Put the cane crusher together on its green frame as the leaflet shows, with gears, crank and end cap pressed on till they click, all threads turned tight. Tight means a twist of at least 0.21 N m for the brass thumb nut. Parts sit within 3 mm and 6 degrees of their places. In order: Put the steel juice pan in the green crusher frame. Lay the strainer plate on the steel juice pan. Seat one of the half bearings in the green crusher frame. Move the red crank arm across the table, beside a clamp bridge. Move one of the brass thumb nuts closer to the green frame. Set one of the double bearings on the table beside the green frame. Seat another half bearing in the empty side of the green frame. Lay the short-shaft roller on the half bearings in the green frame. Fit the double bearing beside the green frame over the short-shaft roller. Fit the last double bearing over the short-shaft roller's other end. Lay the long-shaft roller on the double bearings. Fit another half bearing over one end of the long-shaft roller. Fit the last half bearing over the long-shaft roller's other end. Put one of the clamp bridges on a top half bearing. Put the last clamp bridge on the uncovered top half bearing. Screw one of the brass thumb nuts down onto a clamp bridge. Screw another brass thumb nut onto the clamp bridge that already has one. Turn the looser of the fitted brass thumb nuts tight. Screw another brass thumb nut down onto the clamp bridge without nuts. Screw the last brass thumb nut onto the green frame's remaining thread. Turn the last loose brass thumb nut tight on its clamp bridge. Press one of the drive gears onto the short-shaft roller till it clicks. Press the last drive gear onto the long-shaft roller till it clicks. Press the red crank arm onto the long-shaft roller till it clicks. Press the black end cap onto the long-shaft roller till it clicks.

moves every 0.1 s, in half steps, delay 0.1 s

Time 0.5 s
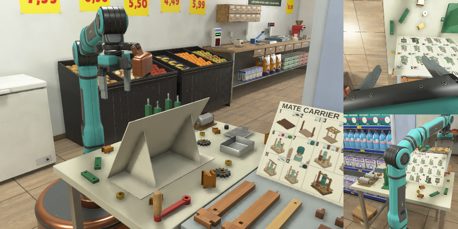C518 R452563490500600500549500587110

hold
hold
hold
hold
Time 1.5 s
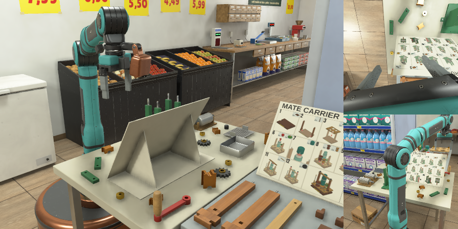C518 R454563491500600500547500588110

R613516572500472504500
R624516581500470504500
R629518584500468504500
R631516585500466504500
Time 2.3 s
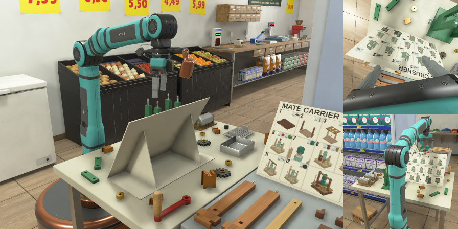C518 R489568513494600499518502598110

R633506585501466504500
R634504585500468504500
R634506585500468504500
R634512583500466504500
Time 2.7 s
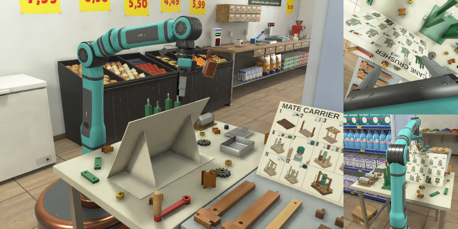C518 R510570526491600497500503600110

R630524582500466504500
R627538580500466504500
R621556576499466506500
R615572572499466506500
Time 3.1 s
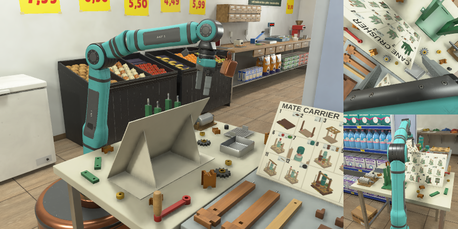C518 R531573538489599495482503598110

R608588566501466506500
R601598562501466504500
R596606560501466504500
R593608558499464504500
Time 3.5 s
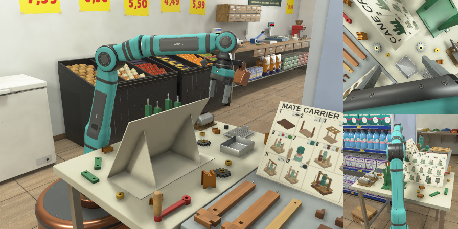C518 R548586549486599492464502593110

R591612556498464504500
R589612554498464504500
R590614553500466504500
R587614553500466504500
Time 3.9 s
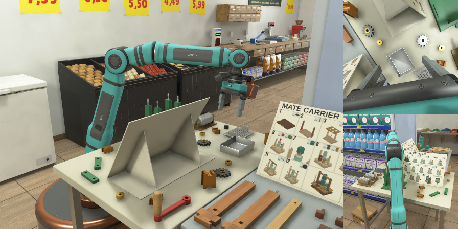C518 R563603558485598488447502585110

R587614554499466504500
R582608551499466504500
R567586541497472503500
R551564531499480501500
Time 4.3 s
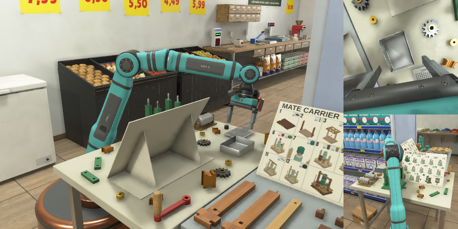C518 R577621566485598485432500573110

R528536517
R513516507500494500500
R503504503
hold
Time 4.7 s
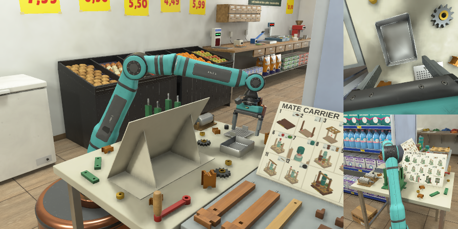C518 R583629570485597483426500567110

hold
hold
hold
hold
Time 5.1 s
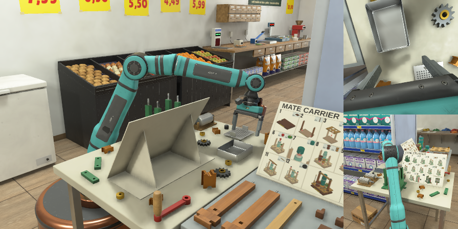C518 R584630570485597483425500567110

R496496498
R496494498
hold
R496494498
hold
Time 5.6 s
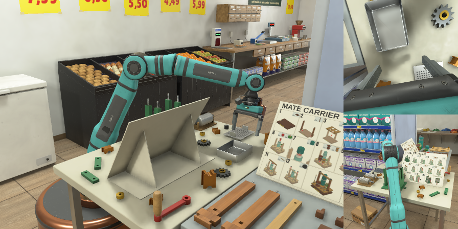C518 R583629570485597483425500567110

hold
R492498488
R486498475
R474498450500502500500
R466498431
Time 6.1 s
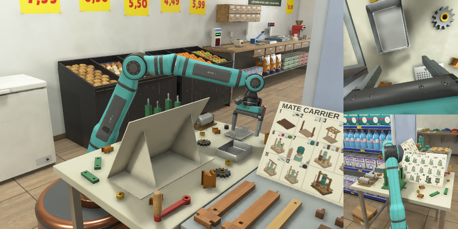C518 R583629568485597483425500567110

R467498430
R472498442500502500500
hold
R489496483
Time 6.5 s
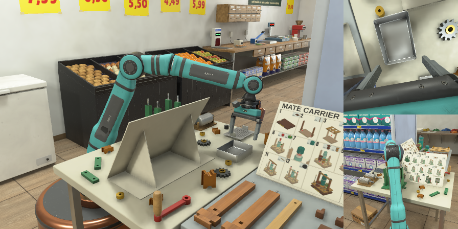C518 R578630559485597483426500567110

hold
hold
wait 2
R499508499
R499520499
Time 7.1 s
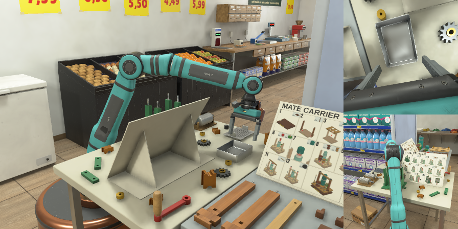C518 R577629557484597483426500568110

R499536499
R499548499
R497552500
R497548500
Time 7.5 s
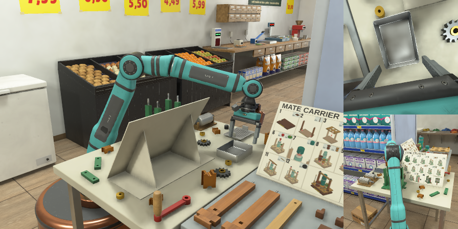C518 R578634557484597483427500568110

R497536500
R497526500
R499514499
hold
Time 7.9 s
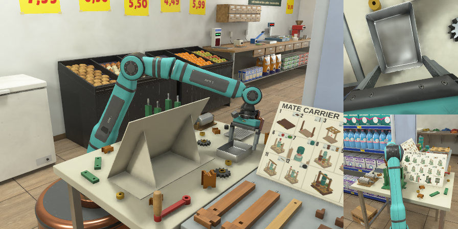C518 R577641557484597483426500568110

hold
R497498500501500499460
R497498500501500499460
R497498500501500499460
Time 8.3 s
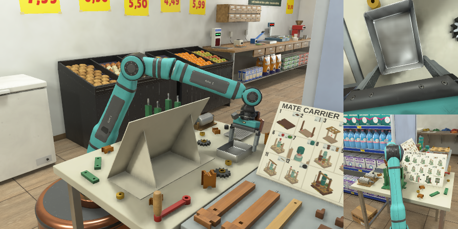C518 R578642556484597483426500568106

R497498500500500500490
R499496501500500500490
R497488500501500499490
R497476500
R499454499
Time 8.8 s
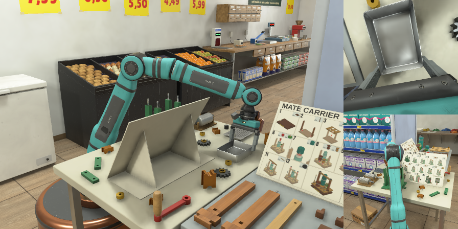C518 R578642557485597484426500568104

R497438500
R497436500
R497446500499500501500
R497464500
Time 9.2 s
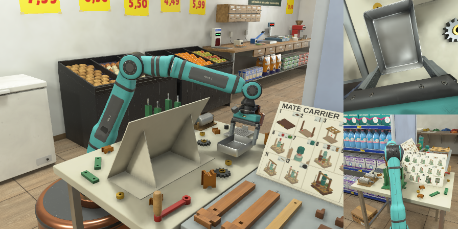C518 R578634557485598484426500568104

hold
hold
hold
hold
R491484508
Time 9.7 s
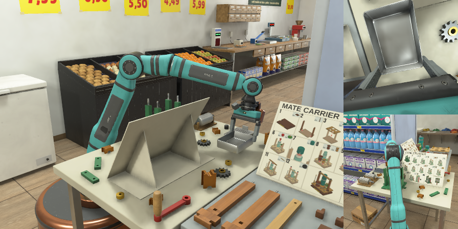C518 R578631557485598484426500568104

R484468518
R466440537
R452414555
R441394568
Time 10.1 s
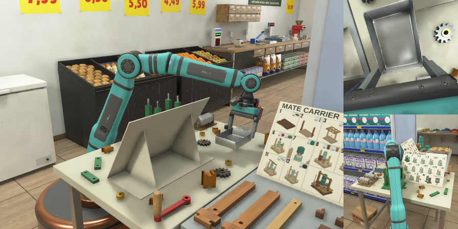C518 R575626560485597484426500568104

R435384577500494500500
R432382576501478499500
R431382576504456499500
R429384577506438500500
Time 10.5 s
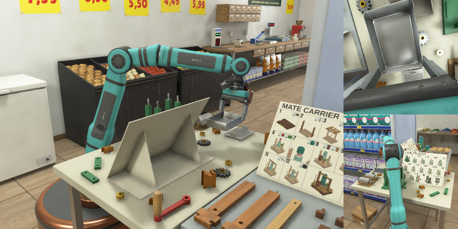C518 R566609571486598483423500563104

R424386575507426500500
R415394575504422500500
R402402568504420498500
R387418563502420499500
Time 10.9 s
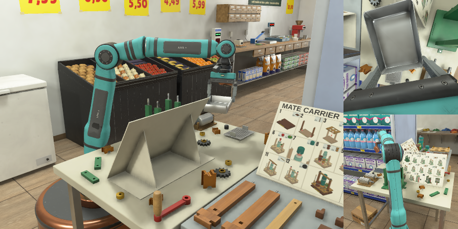C518 R554592583494598482404499529104

R371436552501420498500
R361454544500420498500
R353468535498420498500
R351480529496418500500
